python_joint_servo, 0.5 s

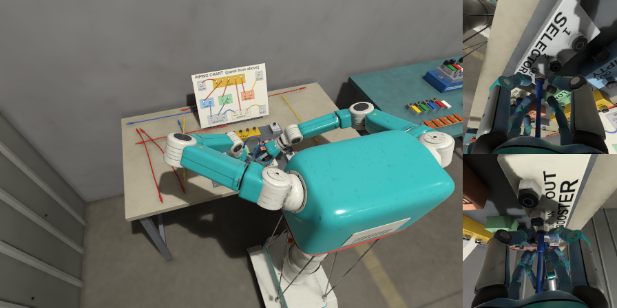R joints 72 12 -88 81 64 -32 -38, 407 158 74, 12 65 -75, -66 62 43, 40, tips 0 -26 123, 27 0 123, 0 27 123, -27 0 123. L joints 74 68 -101 117 70 -41 -27, 405 251 73, 17 -24 -96, 16 96 -22, 39, tips 0 26 123, 26 0 123, 0 -26 123, -26 0 123. Torso joints 554. Base. Camera -289 493 1075, 59 -17 -79, -26 -97 1
right.servo_j([1.249, 0.209, -1.539, 1.413, 1.124, -0.558, -0.662])
right.gripper.move(0.040)
right.move_thumb(0.000, -0.026, 0.123)
right.move_index(0.027, 0.000, 0.123)
right.move_middle(0.000, 0.027, 0.123)
right.move_ring(-0.027, 0.000, 0.123)
left.servo_j([1.285, 1.189, -1.767, 2.039, 1.227, -0.716, -0.473])
left.gripper.move(0.039)
left.move_thumb(0.000, 0.026, 0.123)
left.move_index(0.026, 0.000, 0.123)
left.move_middle(0.000, -0.026, 0.123)
left.move_ring(-0.026, 0.000, 0.123)
torso.move(0.554)
base.move(0.000, 0.000, 0.000)

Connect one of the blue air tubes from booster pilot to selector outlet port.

right.servo_j([1.262, 0.315, -1.491, 1.612, 0.987, -0.714, -0.425])
right.move_index(0.026, 0.000, 0.123)
left.servo_j([1.292, 1.241, -1.770, 2.079, 1.243, -0.714, -0.500])
left.move_index(0.026, 0.000, 0.122)
left.move_ring(-0.027, 0.000, 0.123)
base.move(0.000, 0.000, 0.001)
